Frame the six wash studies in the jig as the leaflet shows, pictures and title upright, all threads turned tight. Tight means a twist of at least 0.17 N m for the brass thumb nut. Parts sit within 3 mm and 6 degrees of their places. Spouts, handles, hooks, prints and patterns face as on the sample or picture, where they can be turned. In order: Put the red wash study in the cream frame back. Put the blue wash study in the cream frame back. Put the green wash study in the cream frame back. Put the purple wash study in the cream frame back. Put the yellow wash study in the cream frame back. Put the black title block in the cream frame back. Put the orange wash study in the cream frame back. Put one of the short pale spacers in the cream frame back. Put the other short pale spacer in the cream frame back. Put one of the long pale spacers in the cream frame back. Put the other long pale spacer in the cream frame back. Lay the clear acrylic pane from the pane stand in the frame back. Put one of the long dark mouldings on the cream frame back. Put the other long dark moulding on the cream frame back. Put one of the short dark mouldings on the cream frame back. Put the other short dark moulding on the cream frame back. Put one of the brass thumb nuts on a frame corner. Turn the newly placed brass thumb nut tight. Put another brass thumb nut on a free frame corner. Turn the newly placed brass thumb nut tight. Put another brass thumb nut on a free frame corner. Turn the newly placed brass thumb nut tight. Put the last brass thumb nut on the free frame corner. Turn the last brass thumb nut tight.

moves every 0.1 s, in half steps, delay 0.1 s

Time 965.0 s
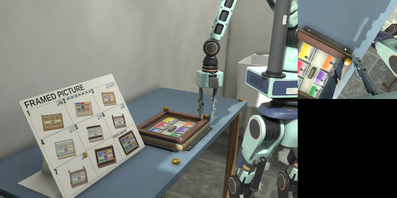C516 R565609576499600500597501525032e599458572

hold
hold
hold
hold
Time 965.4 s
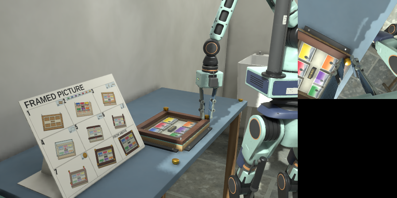C516 R565609576499600501597501525022e598458572

hold
hold
R500500500500500500510
hold
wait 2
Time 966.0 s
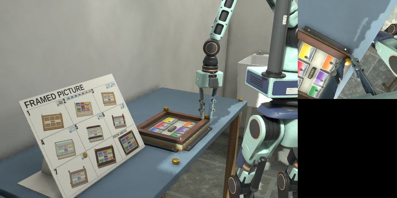C516 R565609576499600501597501525032e599458572

R498502500500500500479
hold
hold
hold
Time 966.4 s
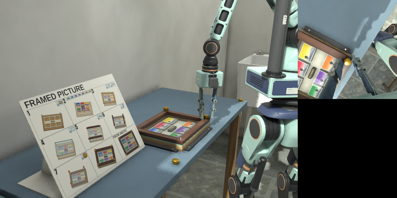C516 R565609576499600501597500525024e598458572

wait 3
R500500500
hold
hold
R500500500500500500510
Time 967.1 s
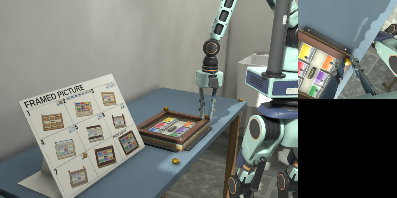C516 R565609576499600501597500525022e598458572

hold
hold
hold
R500502500500500500479
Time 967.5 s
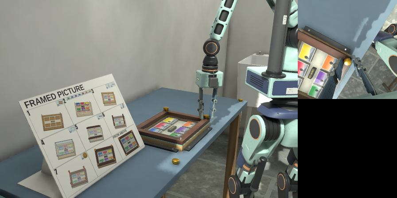C516 R565609576499600501597501525032e599458572

hold
hold
hold
hold
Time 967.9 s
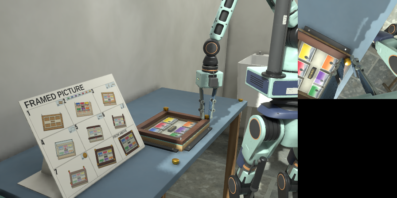C516 R565609576499600501597501525023e598458572

hold
hold
hold
R500500500500500500510
hold
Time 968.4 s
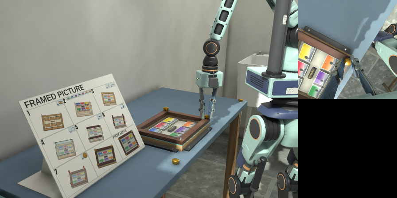C516 R565609576499600501597501525022e598458572

hold
hold
R500502500500500500479
hold
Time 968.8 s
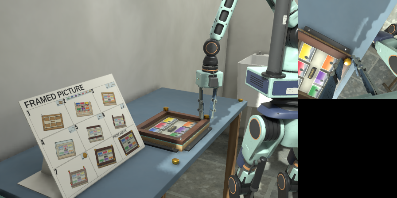C516 R565609576499600500597501525032e599458573

hold
hold
hold
hold
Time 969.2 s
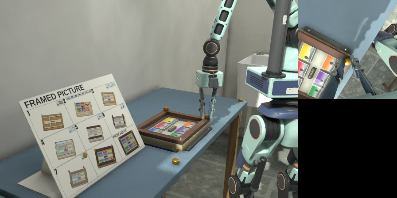C516 R565609576499600501597501525022e598458573

hold
hold
R500500500500500500510
hold
hold
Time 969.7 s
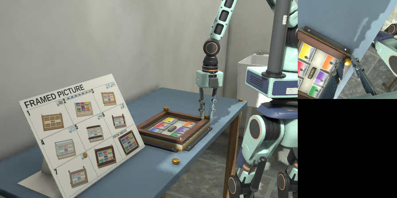C516 R565609576499600500597501525032e599458573

hold
R498502500500500500480
hold
hold
hold
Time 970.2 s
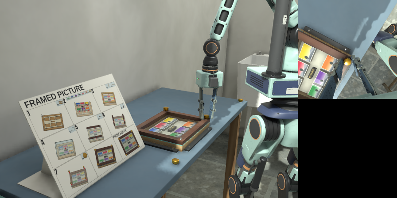C516 R565609576499600500597501525023e598458573

R500500500
hold
hold
hold
R500500500500500500510
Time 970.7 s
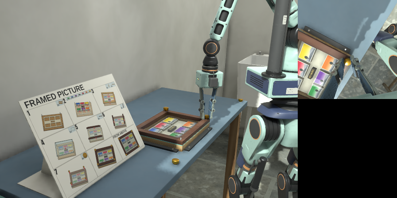C516 R565609576499600501597501525022e598458573

hold
hold
hold
R500502500500500500479
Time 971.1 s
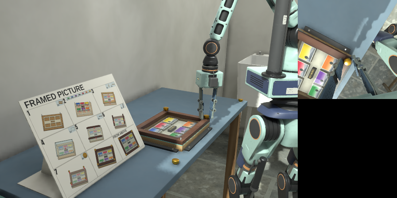C516 R565609576499600501597501525032e599458573

hold
hold
hold
hold
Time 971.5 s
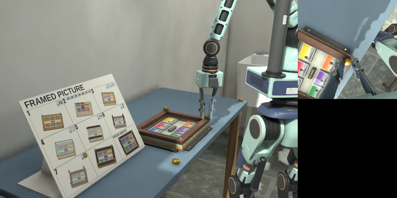C516 R565609576499600501597501525022e598458573

hold
hold
hold
R500500500500500500510
hold
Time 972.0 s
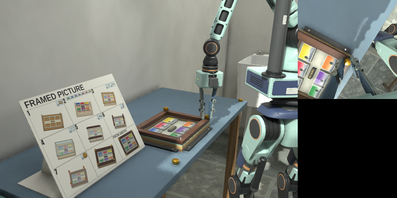C516 R565609576499600501597501525023e598458573

hold
hold
R500502500500500500479
hold
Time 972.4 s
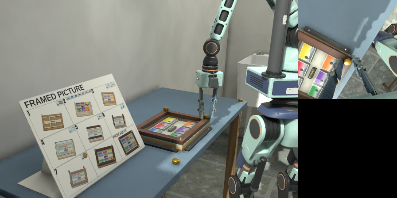C516 R565609576499600500597501525030e599458573

hold
hold
hold
hold
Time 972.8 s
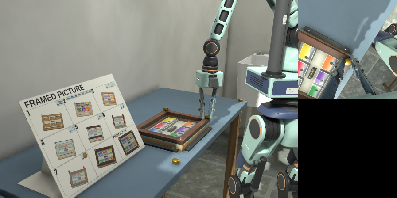C516 R565609576499600500597501525022e598458573

hold
hold
R500500500500500500510
hold
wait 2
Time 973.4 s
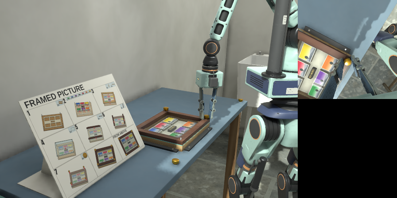C516 R565609576499600500597501525032e599458573

R500502500500500500480
hold
hold
hold
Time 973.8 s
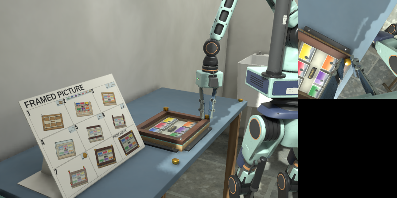C516 R565609576499600500597501525023e598458573

hold
hold
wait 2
R500500500500500500510
hold
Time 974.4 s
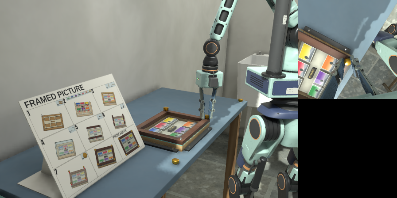C516 R565609576499600500597501525022e598458573

hold
hold
R500502500500500500480
hold
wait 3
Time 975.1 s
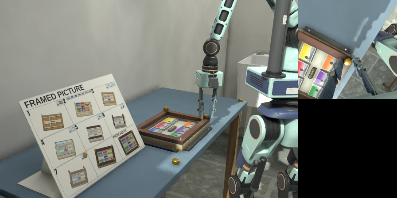C516 R564609576499600500597501525032e598458573

hold
hold
hold
hold
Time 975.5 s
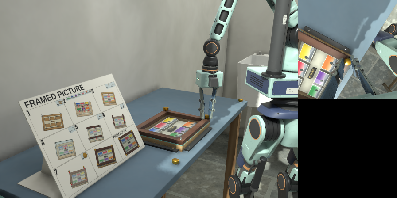C516 R565609576499600500597501525022e598458573

hold
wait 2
R500500500500500500510
hold
hold
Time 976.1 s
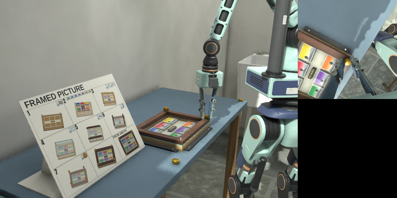C516 R564609576499600500597501525029e599458573

hold
R500502500500500500479
hold
hold
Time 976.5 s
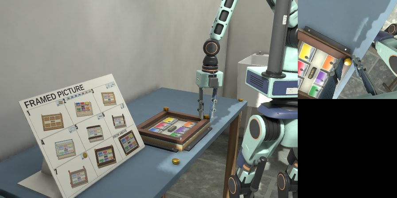C516 R565609576499600500597501525026e598458573

hold
hold
hold
hold
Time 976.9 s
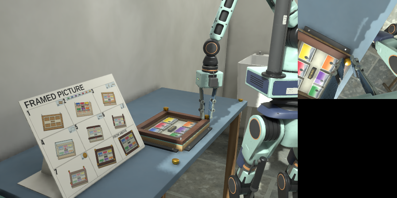C516 R565609576499600500597501525022e598458573

hold
R500500500500500500510
hold
hold
hold
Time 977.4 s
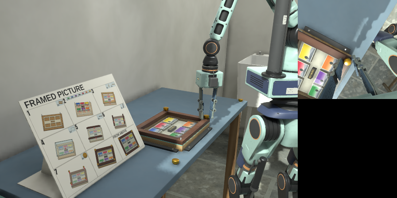C516 R565609576499600500597501525032e599458573

R500502500500500500490
R500502500500500500479
hold
hold
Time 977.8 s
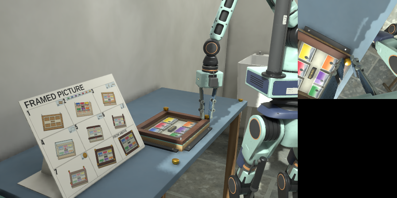C516 R565609576499600500597501525023e598458573

hold
hold
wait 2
R500500500500500500510
hold
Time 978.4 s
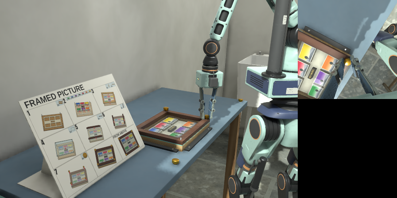C516 R565609576499600500597501525022e598458573

hold
hold
R500502500500500500479
hold
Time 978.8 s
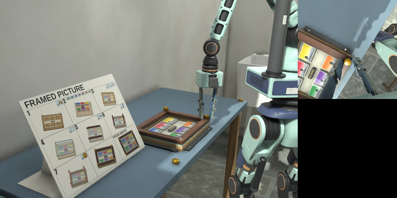C516 R565609576499600500597501525031e599458573

hold
hold
hold
hold
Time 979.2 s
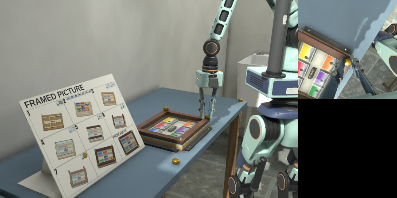C516 R565609576499600500597501525022e598458573

hold
hold
R500500500500500500510
hold
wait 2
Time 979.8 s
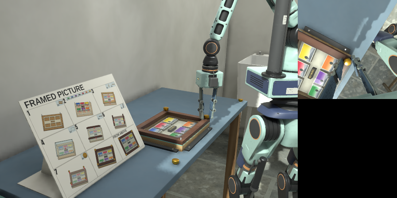C516 R565609576499600500597501525032e599458573

R500502500500500500479
hold
hold
hold
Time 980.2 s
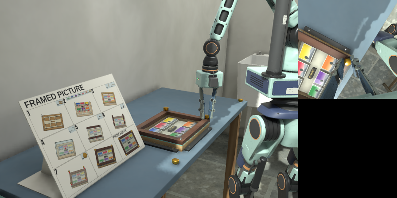C516 R565609576499600500597501525023e598458573

hold
hold
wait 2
R500500500500500500510
hold
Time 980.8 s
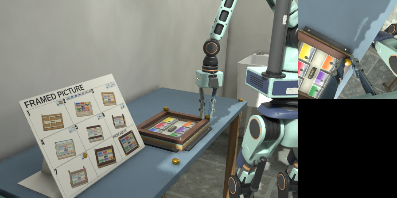C516 R565609576499600501597501525022e598458573

hold
hold
R498502500500500500479
hold
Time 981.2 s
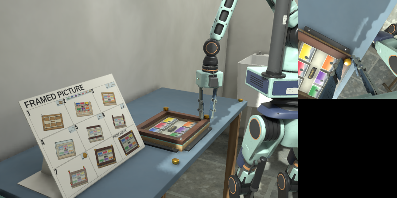C516 R565609576499600500597501525032e599458573

hold
hold
hold
hold
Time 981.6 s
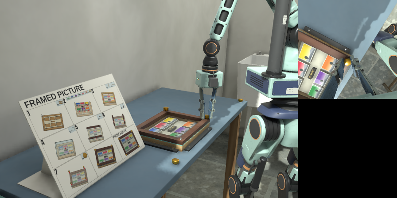C516 R565609576499600501597501525022e598458573

hold
hold
R500500500500500500510
hold
hold
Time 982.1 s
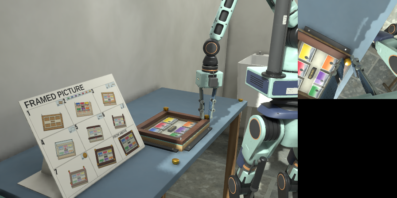C516 R564609576499600500597501525032e598458573

hold
R500502498500500500479
hold
hold
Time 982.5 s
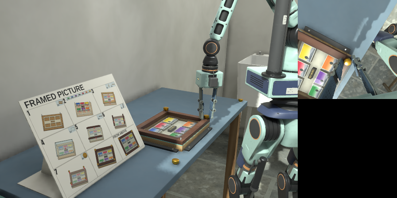C516 R565609576499600501597501525024e598458572

hold
hold
hold
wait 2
R500500500500500500510
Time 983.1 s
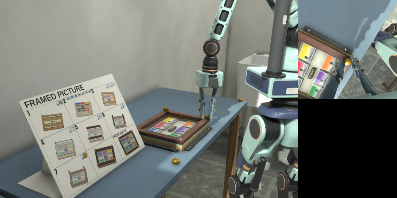C516 R565609576499600501597501525022e598458572

R500500500500500500509
hold
hold
R500502500500500500480
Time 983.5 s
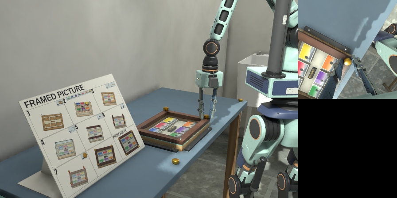C516 R565609576499600501597501525032e599458572

hold
hold
hold
hold
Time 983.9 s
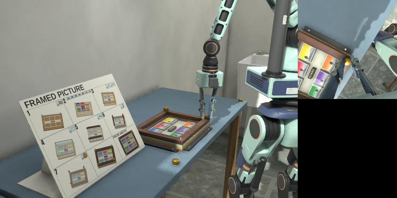C516 R565609576499600501597501525023e598458572

hold
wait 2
R500500500500500500510
R500500500500500500509
hold
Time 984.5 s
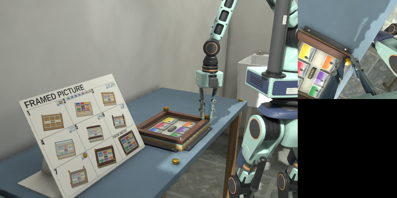C516 R565609576499600501597501525029e599458572

hold
R500502500500500500480
hold
hold
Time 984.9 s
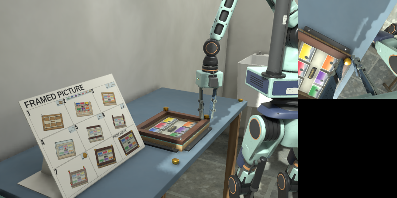C516 R565609576499600501597501525023e598458572

hold
hold
hold
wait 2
R500500500500500500510
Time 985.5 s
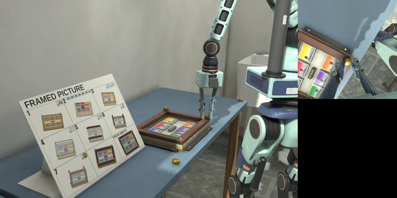C516 R565609576499600501597501524022e598458572

hold
hold
hold
R500502500500500500479
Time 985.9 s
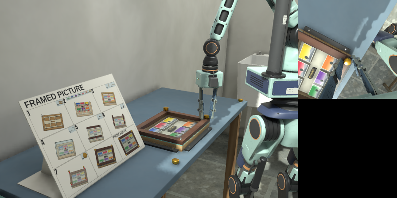C516 R565609576499600501597501524032e599458572

hold
hold
hold
hold
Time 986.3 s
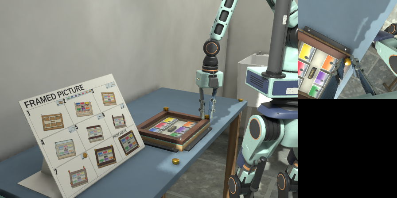C516 R565609576499600501597501524022e598458572

hold
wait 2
R500500500500500500510
hold
hold
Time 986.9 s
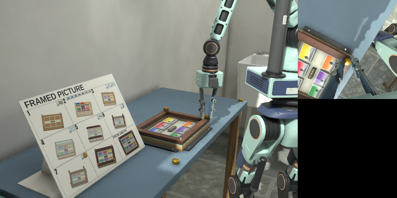C516 R565609576499600500597501524032e599458572

hold
R500502500500500500479
hold
hold
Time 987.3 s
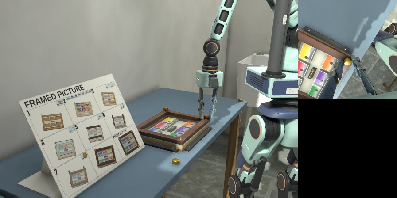C516 R565609576499600500597501524023e598458572

hold
hold
hold
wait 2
R500500500500500500510
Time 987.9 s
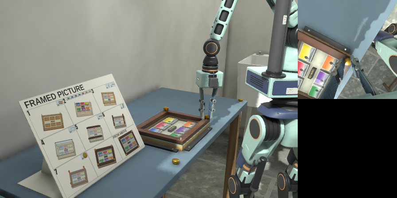C516 R565609576499600500597501524022e598458572

hold
hold
hold
R500502500500500500479
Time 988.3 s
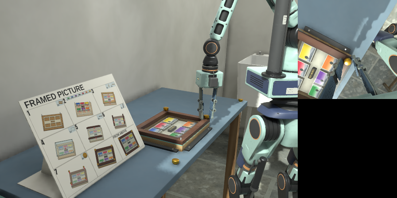C516 R565609576499600500597501524032e599458572

hold
hold
hold
hold
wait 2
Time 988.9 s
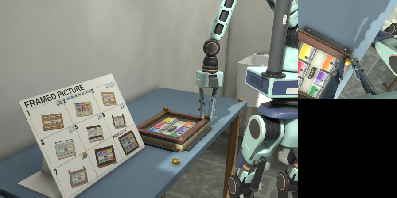C516 R565609576499600500597501524022e598458572

hold
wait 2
R500500500500500500510
hold
hold
